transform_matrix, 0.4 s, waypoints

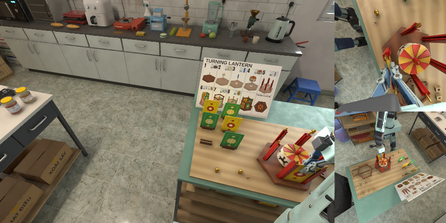R 392 -273 145, 0 0 -100, 100 0 0, 3. Base. Camera -2 155 720, 68 17 -71, 25 -97 0
matrix: -0.003 1.000 0.002 0.392 1.000 0.003 0.005 -0.273 0.005 0.002 -1.000 0.145; gripper: 0.003
base: 0.000 0.000 0.000

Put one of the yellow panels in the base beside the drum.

matrix: -0.003 1.000 0.001 0.392 1.000 0.003 0.005 -0.273 0.005 0.001 -1.000 0.144; gripper: 0.018
